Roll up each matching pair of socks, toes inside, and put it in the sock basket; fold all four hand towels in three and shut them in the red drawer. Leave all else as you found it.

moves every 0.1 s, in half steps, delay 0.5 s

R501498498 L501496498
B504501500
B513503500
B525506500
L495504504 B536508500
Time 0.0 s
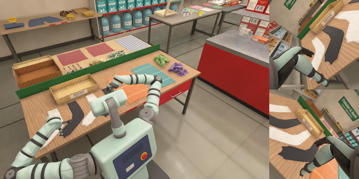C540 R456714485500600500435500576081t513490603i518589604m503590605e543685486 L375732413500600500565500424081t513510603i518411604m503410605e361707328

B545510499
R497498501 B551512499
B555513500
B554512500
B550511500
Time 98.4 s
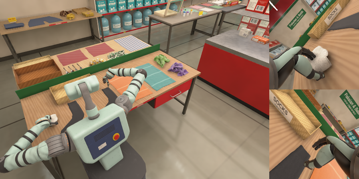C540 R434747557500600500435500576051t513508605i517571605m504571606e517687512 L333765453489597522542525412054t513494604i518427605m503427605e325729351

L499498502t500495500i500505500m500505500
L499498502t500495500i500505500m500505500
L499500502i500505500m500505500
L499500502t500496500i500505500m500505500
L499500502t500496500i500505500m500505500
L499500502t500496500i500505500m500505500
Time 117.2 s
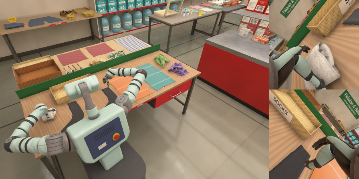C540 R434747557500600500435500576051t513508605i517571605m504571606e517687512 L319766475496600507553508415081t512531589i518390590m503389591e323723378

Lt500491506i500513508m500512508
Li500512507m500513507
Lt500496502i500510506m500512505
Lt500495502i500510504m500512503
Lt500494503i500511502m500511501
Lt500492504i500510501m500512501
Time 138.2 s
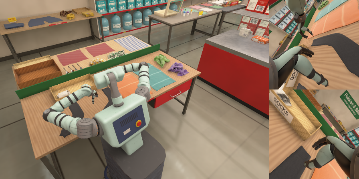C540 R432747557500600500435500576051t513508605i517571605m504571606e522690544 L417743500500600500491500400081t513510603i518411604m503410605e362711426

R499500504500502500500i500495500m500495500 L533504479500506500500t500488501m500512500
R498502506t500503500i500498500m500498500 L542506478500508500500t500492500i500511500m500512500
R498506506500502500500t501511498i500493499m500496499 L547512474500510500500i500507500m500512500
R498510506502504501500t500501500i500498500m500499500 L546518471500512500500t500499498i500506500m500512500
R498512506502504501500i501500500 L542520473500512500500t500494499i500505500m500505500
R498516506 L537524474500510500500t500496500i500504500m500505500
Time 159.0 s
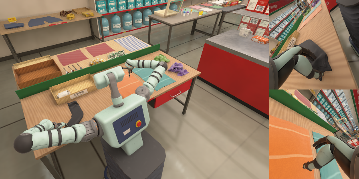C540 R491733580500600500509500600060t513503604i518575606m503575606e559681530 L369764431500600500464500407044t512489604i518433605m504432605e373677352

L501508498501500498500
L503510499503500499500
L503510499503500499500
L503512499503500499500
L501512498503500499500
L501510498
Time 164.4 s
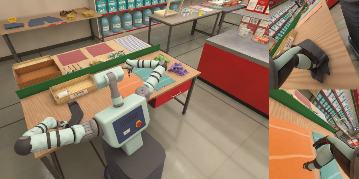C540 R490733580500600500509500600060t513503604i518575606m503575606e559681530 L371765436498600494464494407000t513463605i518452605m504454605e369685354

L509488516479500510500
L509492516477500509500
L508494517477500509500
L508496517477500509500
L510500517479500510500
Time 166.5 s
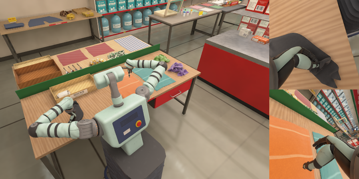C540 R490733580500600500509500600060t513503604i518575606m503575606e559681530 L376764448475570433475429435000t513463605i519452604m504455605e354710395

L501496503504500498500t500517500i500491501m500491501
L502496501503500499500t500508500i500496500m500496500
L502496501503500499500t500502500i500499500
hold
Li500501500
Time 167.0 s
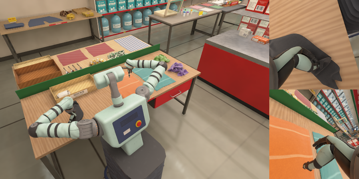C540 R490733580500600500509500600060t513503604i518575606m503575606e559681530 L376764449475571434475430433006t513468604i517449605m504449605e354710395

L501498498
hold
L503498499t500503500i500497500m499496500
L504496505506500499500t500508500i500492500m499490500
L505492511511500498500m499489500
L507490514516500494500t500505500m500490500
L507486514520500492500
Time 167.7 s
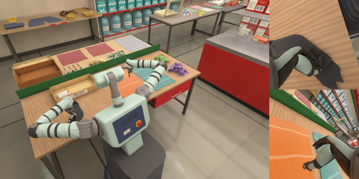C540 R490733580500600500509500600060t513503604i518575606m503575606e559681530 L376764450476573436474432432023t513478604i517443605m504443605e354710394

L503480507523500491500
L501476498526500491500m500502500
L498470492527500489500m500504500
L497468491527500489500
L495474489527500489500
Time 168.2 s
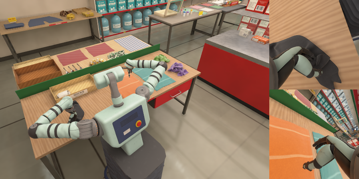C540 R490733580500600500509500600060t513503604i518575606m503575606e559681530 L377763453478578442473438427038t513485604i517436605m503434605e354711393

L496482488525500488500
L495490482521500490500
L493496478517500492500
L490500472517500492500
L488500465517500492500
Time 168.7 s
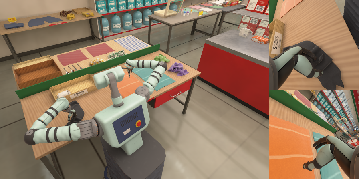C540 R490733580500600500509500600060t512503604i518575606m503575606e559681530 L377757454485591462468460414039t513486604i517435605m503434605e355709380

L486500457516500494500
L484502453516500494500
L485504454514502493500
L486506457514502493500
L486504464512500496500
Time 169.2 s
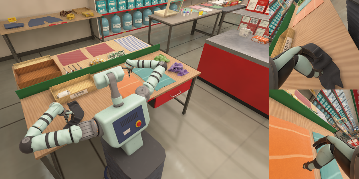C540 R490733580500600500509500600060t513503604i518575606m503575606e559681530 L376755449493598482465481408038t513486604i517435605m503435605e360703364

L487502472508498498500
L492500483
hold
hold
hold
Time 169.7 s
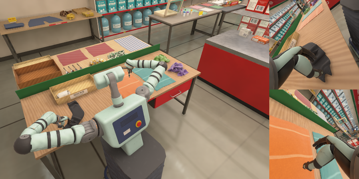C540 R490733580500600500509500600060t513503604i518575606m503575606e559681530 L372757438500600496464497407038t513486604i517435605m503435605e371680354

L503500499t500498500i500502500m500502500
L504504505t500495500i500503500m500501500
L506508509t500498500i500502500m500502500
L505512511t500495500i500503500m500502500
L505514513t500501500i501500500m500501500
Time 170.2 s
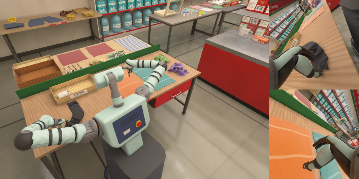C540 R490733580500600500509500600060t513503604i518575606m503575606e559681530 L370758435500600500465500406038t513486604i517435605m503435605e374674354

L507516514i500499500
L505514513i500499500e483566493
L504512512
L503510509
L504504508
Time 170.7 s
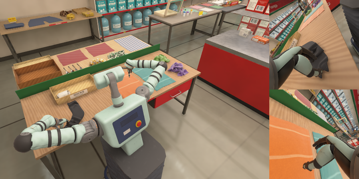C540 R490733580500600500509500600060t513503604i518575606m503575606e559681530 L371760437501600500465500406033t513483604i517438605m503437605e371680354

L503500502
hold
hold
L502500497
L501508498
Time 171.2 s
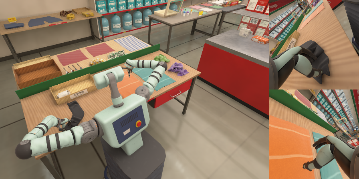C540 R490733580500600500509500600060t513503604i518575606m503575606e559681530 L372765441501600500465500406034t513484604i518438605m503437605e367694353

L499512497
L499512497
L502508497
L502506497
hold
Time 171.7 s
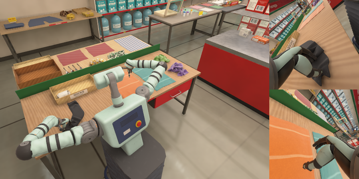C540 R490733580500600500509500600060t513503604i518575606m503575606e559681530 L372766442500600500465500406034t513484604i518438605m503437605e367696353

hold
Lm501500501
hold
Lm501499501
Li501499501m500499501
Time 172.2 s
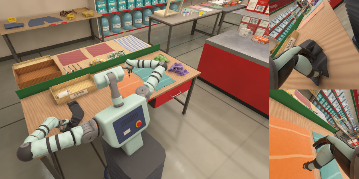C540 R491733580500600500509500600060t513503604i518575606m503575606e559681530 L372768442500600500465500406034t512484604i517438605m503438605e366699353

hold
L501504496t501495500i500504500m500504500
Lt500495500i500505500
L500504493i500506500m500505500
L498504492t500496500m500504500
L498502492t500496500i500506500m500504500
L498504492t500496500i500506500m500505500
L498504492t500496500i500506500
L500504490t500496500i500506500m500504500
L500504490t500496500i500507499m500505500
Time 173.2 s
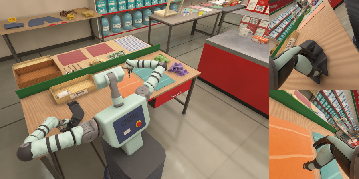C540 R491733580500600500509500600060t513503604i518575606m503575606e559681530 L372768442500600501465501406027t513481604i518441605m504441605e366698353

L497504491t500495500i500507499
Lt500495500i500507500m500505500
L498502492t500495500i500505500m500504500
L498502492t500495500i500506500m500504500
L498504492t500495500i500507498m500505500
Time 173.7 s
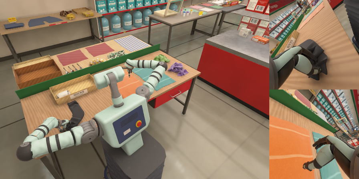C540 R491733580500600500509500600060t513503604i518575606m503575606e559681530 L372768441500600501465501406017t512476604i518447606m504447605e367697352

L498502492t500494500i500507498m500505500
Lt500493499i500502499m500505500
L501504496t500498499m500505500
Lt500495498i499502499m500502499
Lt502484494i498510496m500504497
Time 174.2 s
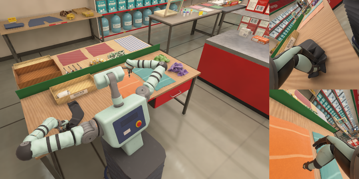C540 R490733580500600500509500600060t513503604i518575606m503575606e559681530 L371768440501600500465501406004t512471605i518455606m504454605e367695352

L500504493t503472488i498517492m500507495
Lt505465482i497522489m501510494
hold
Li498522488
hold
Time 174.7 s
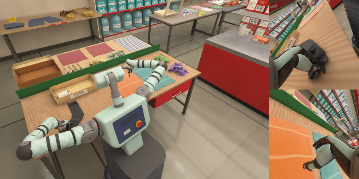C540 R491733580500600500509500600060t513503604i518575606m503575606e559681530 L371768440500600500465500406000t512470605i518456606m504458606e367695352

Lt504466482
L502502497499500502500i497522488
L502496497496500502500
L501490498491500503500
L502482501487502505500i497523488
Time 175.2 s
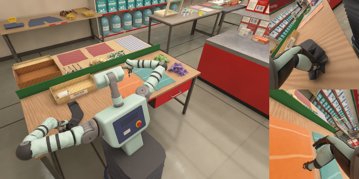C540 R490733580500600500509500600060t513503604i518575606m503575606e559681530 L371768440500600500465500406000t513468605i518457606m502460604e367694352

L503476502484500506500
L505474503481500507500m502508496
L506478506481500507500
L504482508480500508500m502509495
L506484509480500508500
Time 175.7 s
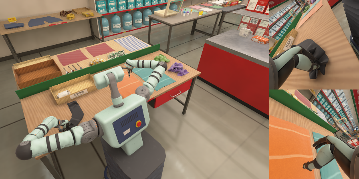C540 R490733580500600500509500600060t513503604i518575606m503575606e559681530 L371767440498600495465495407000t513467605i518456606m502460604e367695353

L508488513480500508500
L509490516480500508500
L508490517480500508500
L508492517482500509500
L508496517482500509500
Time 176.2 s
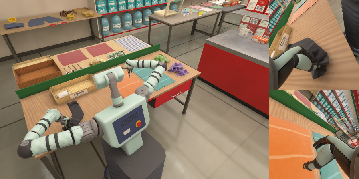C540 R490733580500600500509500600060t513503604i518575606m503575606e559681530 L372761441492597477465476409000t514467605i518456606m504460604e363701358

L509500516480500508500
L509504516480500508500
L508508517481500507500
L509510516484500506500
L507510512487500505500
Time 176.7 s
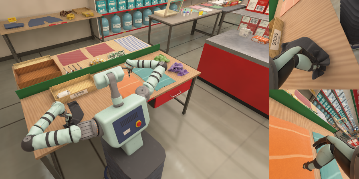C540 R490733580500600500509500600060t513503604i518575606m503575606e559681530 L373759445485590459468457416000t513467605i518457606m502461604e358708371

L506510506491502506500
L503508502495502504500
L502502501
hold
hold
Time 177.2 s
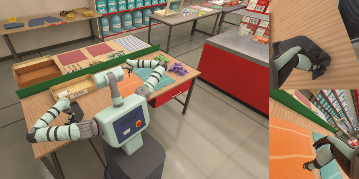C540 R490733580500600500509500600060t513503604i518575606m503575606e559681530 L375762450479580444472440425000t513466605i518457606m502461604e355712386

L501496498506500499500
L503496499509500497500t503474487i498517491m501503497
L502496501511500495500t501492496i499501499m501494500
L500498500511500495500t500507499i500491499m500487501
L500498500511500495500t500511500i500489500m500487502
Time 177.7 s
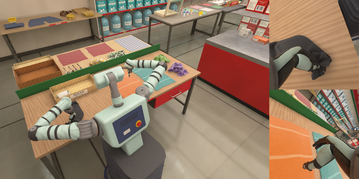C540 R490733580500600500509500600060t513503604i518575606m503575606e559681530 L375763451477578441472437427000t513466605i518457606m502461604e355713391

L503498499511500495500t500513501i500489499m501486502
L503496499512500496500t500508501i500494500m501494501
L502496501512500496500t500502500i500499500m501498500
hold
hold
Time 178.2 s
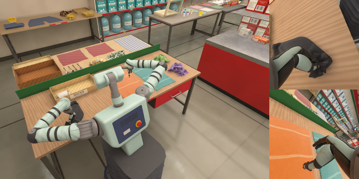C540 R490733580500600500509500600060t513503604i518575606m503575606e559681530 L376763451480583448470445422002t513467604i518452605m503453604e355713387

hold
hold
L502498501504498498500
L504498505509498497500
L506498509513500495500
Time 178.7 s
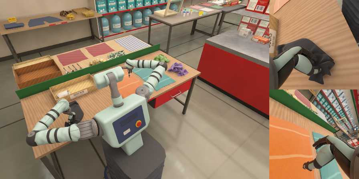C540 R490733580500600500509500600060t513503604i518575606m503575606e559681530 L376763452483588455469452418019t513476604i518445606m504445605e355714383

L507496512517500492500
L508496517520500492500
L510496521523500491500
L512494525522500493500
L512490525519500493500
L508482517516500494500
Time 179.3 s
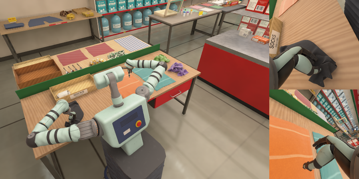C540 R490733580500600500509500600060t513503604i518575606m503575606e559681530 L377763454486591462468460414019t513476604i518445606m504445605e356715381

L502474504515500496500
L500468493513500495500
L498464489513500495500e505494475
L495472487513500495500
L494486484517500492500
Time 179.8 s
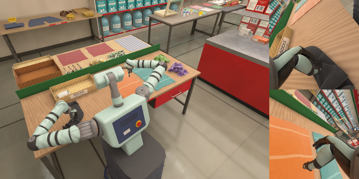C540 R490733580500600500509500600060t513503604i518575606m503575606e559681530 L380762461493598480466479409019t513476604i518445606m504445605e357720379

L492494476520500492500
L488496468520500492500
L488496465519500493500
L489496466516500494500
L490498472512500496500
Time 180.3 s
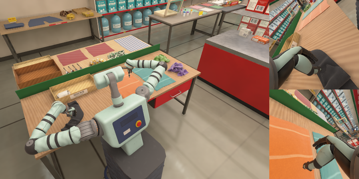C540 R490733580500600500509500600060t513503604i518575606m503575606e559681530 L379755460497600494465493407019t513476604i518445606m504445605e358717372

L493500478508500496500
L496498488
hold
L502498497500500500500
hold
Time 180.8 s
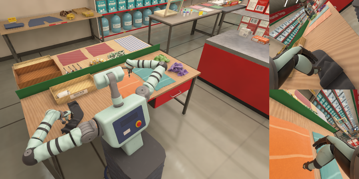C540 R490733580500600500509500600060t513503604i518575606m503575606e559681530 L376754453504599511465512407019t513476604i518445606m504445605e365715355

hold
L498496492499500502500t500502500i500497500m500498500
L495498482496500502500t500506500i500494500m500494500
L492498476493500503500
L490500469491500503500m500496500
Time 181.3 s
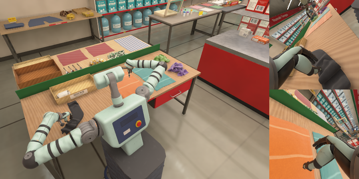C540 R490733580500600500509500600060t513503604i518575606m503575606e559681530 L376754451506599514465515407019t513476604i518445606m504445605e367715351

L489502466491500503500
L490506469489500505500
L491506474487500505500
L493508478488500504500
L495514482493500503500
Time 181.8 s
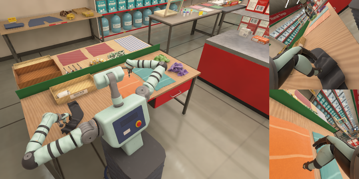C540 R490733580500600500509500600060t513503604i518575606m503575606e559681530 L374755447504599510465511407029t513481604i518440606m504440605e368713349

L497520483
L499524487
L498526492
L499522494
L501514496
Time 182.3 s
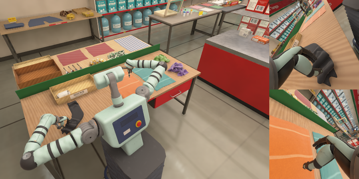C540 R490733580500600500509500600060t513503604i518575606m503575606e559681530 L371757440501600500465501406030t513482604i518439606m504439605e370709346

L502506497
hold
hold
L501498498
L501504498
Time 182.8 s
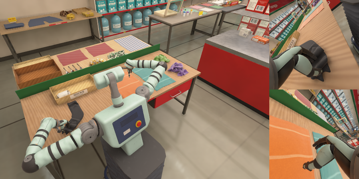C540 R490733580500600500509500600060t513503604i518575606m503575606e559681530 L371764438500600500465500406030t513482604i518439606m504439605e371713345

L501510498
L501510498
L501510498
L501508498
L502506497
hold
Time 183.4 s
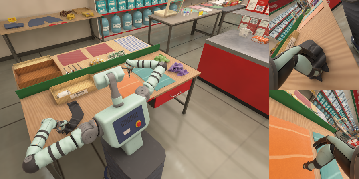C540 R490733580500600500509500600060t513503604i518575606m503575606e559681530 L371766438500600500465500406030t513482604i518439606m504439605e371714345

hold
L499504497
hold
Li500498500
hold
Lt500497500i500502500m500501501
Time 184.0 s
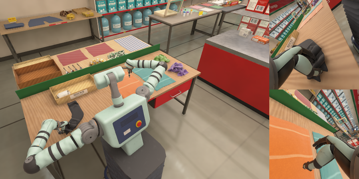C540 R491733580500600500509500600060t513503604i518575606m503575606e559681530 L371768438500600501465501406029t513482604i518440605m504440605e371716345

Lt500495500i500503500m500504500
L501502498
Lt500496500i500504500m500504500
L501504498t500496500m500504500
Lt500496500i500504500
L501502498t500496500i500504500m500504500
Lt500496500m500504500
L501504498t500496500i500504500
Lt500496500m500504500
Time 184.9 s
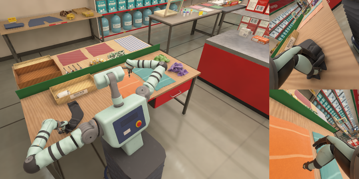C540 R490733580500600500509500600060t513503604i518575606m503575606e559681530 L371768438500600501465501406022t513478604i518442605m504443605e371716345

Lt500496500i500503501m500504501
L501504498t500496500i500504501
Lt500496500i500504500m500504500
Lt499495500i500506500m500505500
L501504496t500495500i500506500m500505500
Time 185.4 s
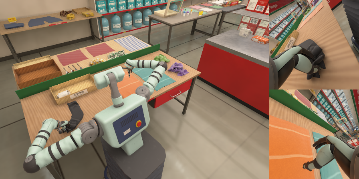C540 R490733580500600500509500600060t513503604i518575606m503575606e559681530 L371768439500600501465501406012t513472604i518447605m504449605e370716346

Lt500494500i500501500m500505500
Lt500492499m500506499
Lt501490497i500508498m500504499
Lt502478491i499517494m501507496
Lt504468482i498524489m501511493
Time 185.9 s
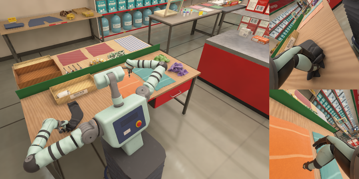C540 R491733580500600500509500600060t513503604i518575606m503575606e559681530 L371768439500600501465501406003t513468605i518452606m504453605e370716346

Lt504464480i496525487m501512493
Li495523488
L499498497497500501500
L498490499493500503500
L501480503489500505500
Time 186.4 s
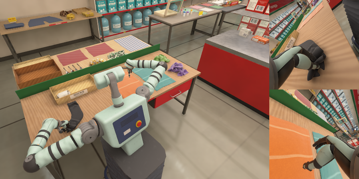C540 R491733580500600500509500600060t513503604i518575606m503575606e559681530 L372768439500600500465500406000t513468606i519455606m503455606e370716346

L506470506487500505500
L508468510487500505500
L507472512484500506500
L507476514481500507500
L508478517481500507500
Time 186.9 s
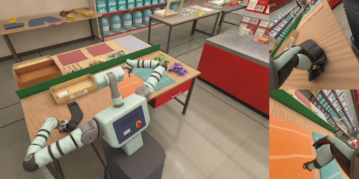C540 R490733580500600500509500600060t513503604i518575606m503575606e559681530 L371767439499600498465498406000t513467605i518456606m502459604e369714347

L510482521481500507500
L512484525480500508500
L512488525480502508500
L513492528482502509500
L514498529483500508500
